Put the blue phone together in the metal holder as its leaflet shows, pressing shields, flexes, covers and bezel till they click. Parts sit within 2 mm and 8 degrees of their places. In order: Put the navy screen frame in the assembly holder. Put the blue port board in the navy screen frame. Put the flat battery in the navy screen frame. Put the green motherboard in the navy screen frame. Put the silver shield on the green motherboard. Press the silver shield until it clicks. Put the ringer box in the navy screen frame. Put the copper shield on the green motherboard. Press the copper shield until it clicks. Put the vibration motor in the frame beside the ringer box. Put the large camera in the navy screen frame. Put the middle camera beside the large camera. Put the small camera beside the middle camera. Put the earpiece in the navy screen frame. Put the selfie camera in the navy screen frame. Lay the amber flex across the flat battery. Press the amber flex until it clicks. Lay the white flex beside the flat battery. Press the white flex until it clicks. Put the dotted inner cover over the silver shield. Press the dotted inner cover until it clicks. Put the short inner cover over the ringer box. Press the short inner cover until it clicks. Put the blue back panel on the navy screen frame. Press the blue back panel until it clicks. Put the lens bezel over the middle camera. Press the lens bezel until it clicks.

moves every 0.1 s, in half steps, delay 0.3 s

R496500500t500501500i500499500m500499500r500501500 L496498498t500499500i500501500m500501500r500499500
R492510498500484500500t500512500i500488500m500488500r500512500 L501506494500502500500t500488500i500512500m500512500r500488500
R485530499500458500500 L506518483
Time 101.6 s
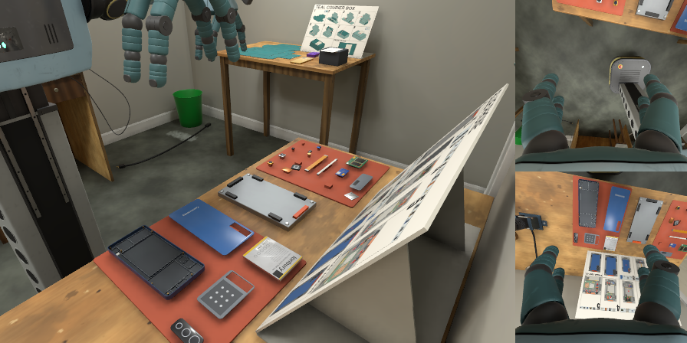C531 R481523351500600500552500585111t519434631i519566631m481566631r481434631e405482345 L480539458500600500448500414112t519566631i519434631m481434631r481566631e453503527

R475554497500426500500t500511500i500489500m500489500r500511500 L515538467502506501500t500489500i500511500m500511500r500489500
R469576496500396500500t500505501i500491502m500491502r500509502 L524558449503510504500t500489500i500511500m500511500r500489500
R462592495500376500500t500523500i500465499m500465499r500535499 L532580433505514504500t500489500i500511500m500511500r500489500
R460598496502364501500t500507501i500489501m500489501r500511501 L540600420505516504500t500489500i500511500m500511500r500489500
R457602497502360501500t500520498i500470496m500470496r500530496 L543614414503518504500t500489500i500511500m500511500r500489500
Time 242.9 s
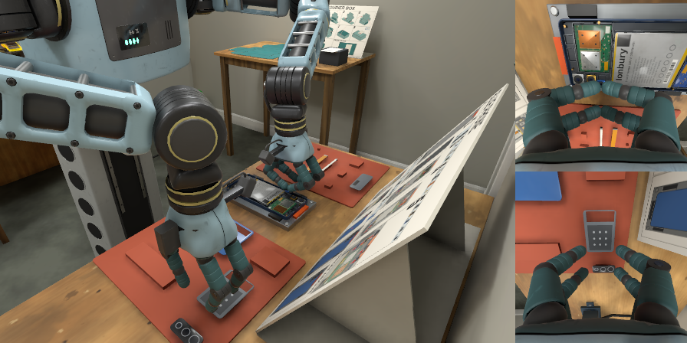C531 R483589327500600500575500434039t519472631i519527631m481527631r481472631e414507309 L519599395508600498424507564000t519508609i519492609m481493608r481506608e531513464

hold
L498506504500502500500
L498514504
L498516504
L501516503
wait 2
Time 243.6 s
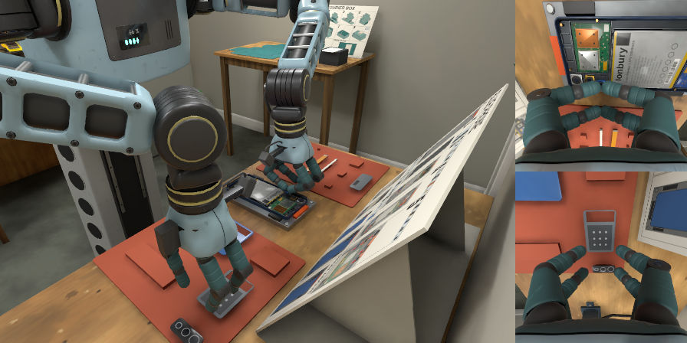C531 R483589327500600500575500434039t519472631i519527631m481527631r481472631e414507309 L519601395508600498424507565000t519508609i519492609m481493608r481506608e531514464

hold
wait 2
L498498504
hold
L499500502
hold
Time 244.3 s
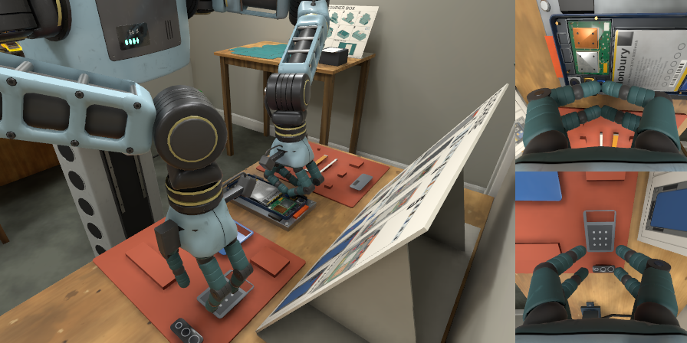C531 R483589327500600500575500434039t519472631i519527631m481527631r481472631e414507309 L519602395508600498424507565000t519508609i519492609m481493608r481506608e531515464

hold
hold
L496498503
L496498503498498499500
hold
L499500502
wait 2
Lt500499499i500502498m500501499r500499499
Lt500500501i500501500m500500499r500500499
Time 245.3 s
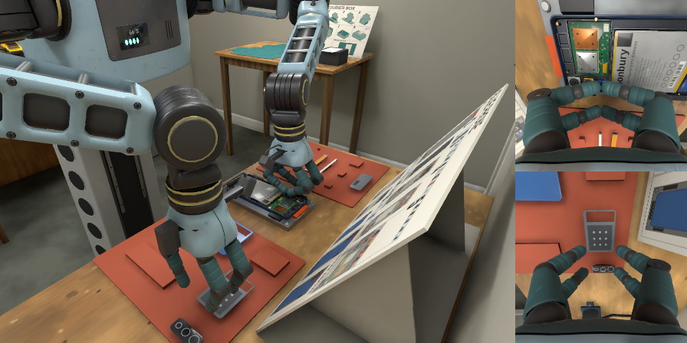C531 R483589327500600500575500434039t519472631i519527631m481527631r481472631e414507309 L519602395508600498424508564000t519508609i519492609m481493608r481506608e531515464

Lt500502500i500498500m500498500r500502500
Lt500503500i500497500m500497500r500503500
hold
hold
L498496504t500502501
L498486504
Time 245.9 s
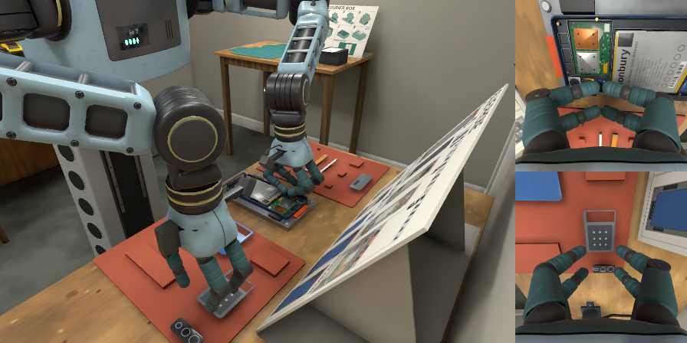C531 R483589327500600500575500434039t519472631i519527631m481527631r481472631e414507309 L519602395508600498424508564003t519509609i519490609m481491608r481508608e531515464

L498476504t500502501
L499470502
L499472502t500499500r500501501
Lm500499501
L499490502
hold
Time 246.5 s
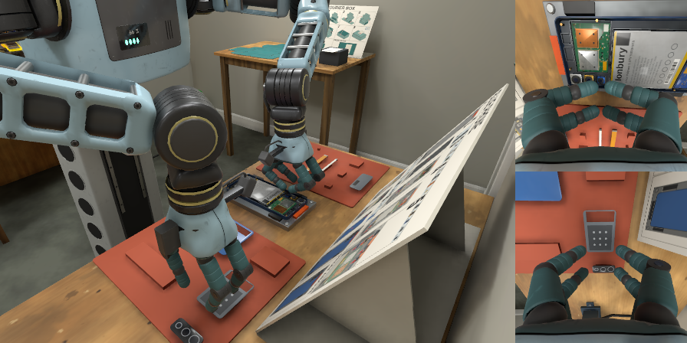C531 R483589327500600500575500434039t519472631i519527631m481527631r481472631e414507309 L519599395508600498424508564007t519512610i519489609m481490608r481510608e531513465

hold
hold
L501484512502492501500t500502500i500498500m500498500r500503500
L505472527502480501500
L514468564507448499500m500498500r500502500
L523474602512416499500
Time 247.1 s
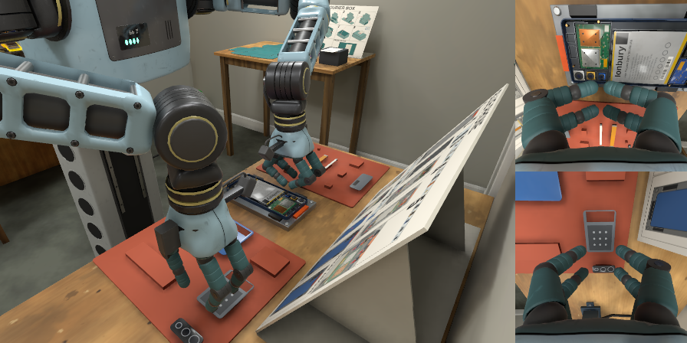C531 R483589327500600500575500434039t519472631i519527631m481527631r481472631e414507309 L519597395508600498424508564005t519510609i519489609m481490609r481510609e532512465

L531484636517386501500
L536490657519370502500
L538498668521360508500
L538504671520358509500e486498637
L536512667518360513500e473500640
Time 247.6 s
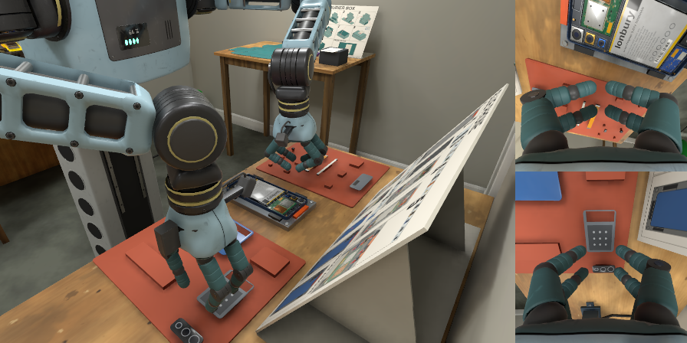C531 R483589327500600500575500434039t519472631i519527631m481527631r481472631e414507309 L522593408507600505405505532009t519512610i519487609m481487609r481513609e533510475

L533520655516370514500
L524532618510402511500
L514540578507438508500
L508534539505468504500
hold
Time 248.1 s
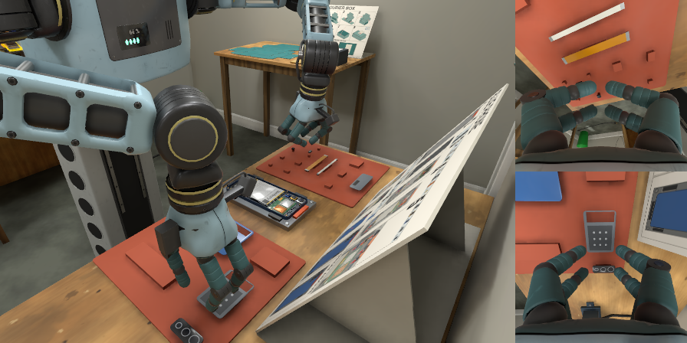C531 R483589327500600500575500434039t519472631i519527631m481527631r481472631e414507309 L530594443487598516422500437009t519512610i519487609m481487609r481513609e529510506

hold
hold
hold
L497510501501494498500
L496520498501490498500
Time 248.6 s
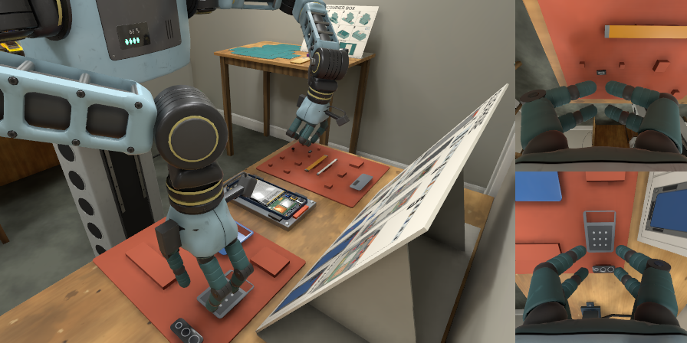C531 R483589327500600500575500434039t519472631i519527631m481527631r481472631e414507309 L531599450481597515437499423009t519512610i519487609m481487609r481513609e528512509

L496528498501490498500
L498530499
L497522501500496500500
hold
hold
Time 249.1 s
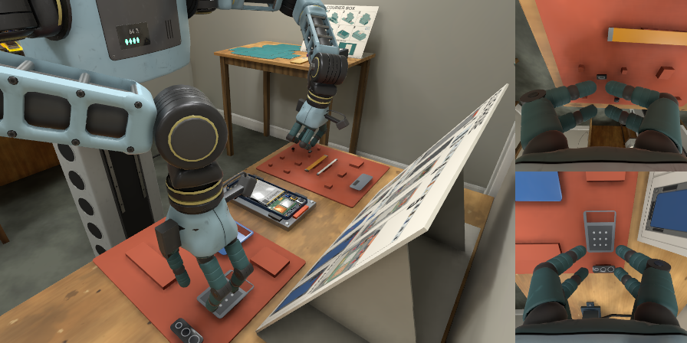C531 R483589327500600500575500434039t519472631i519527631m481527631r481472631e414507309 L531602450481597515440500420009t519512610i519487609m481487609r481513609e528513508

Lt500501500
hold
Lt500501500
hold
hold
L498500499
L496502498
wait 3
Lt500495500i500505500m500505500r500495500
hold
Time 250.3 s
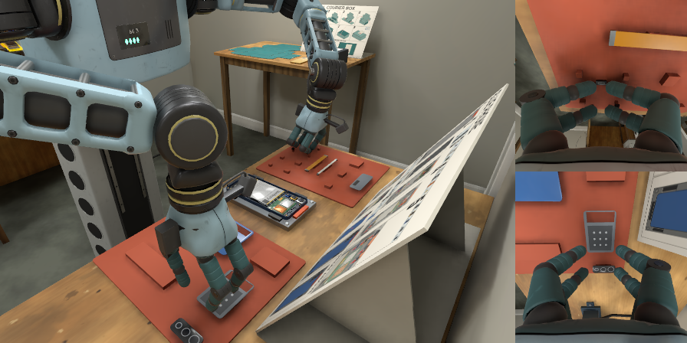C531 R483589327500600500575500434039t519472631i519527631m481527631r481472631e414507309 L531604449481597514441500419010t519513609i519487609m481487609r481513609e528514507

Lm500505500r500495500
L499500502t500501500i500505500m500505500r500495500
Lt500499499i500501499m500501499r500499499
Lt500498499i500503498m500502498r500498498
L499498502
L497490501t500497499m500502498
